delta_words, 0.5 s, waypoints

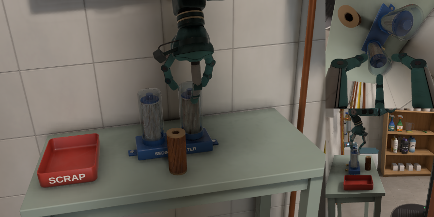R 47 291 786, -4 97 24, -13 -25 96, 66, tips 0 -41 153, 35 20 152, -36 21 153. Camera 454, -3 40 92, 100 7 0

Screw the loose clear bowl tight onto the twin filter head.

R away 1 ccw 63t500501499i499500500m500500500
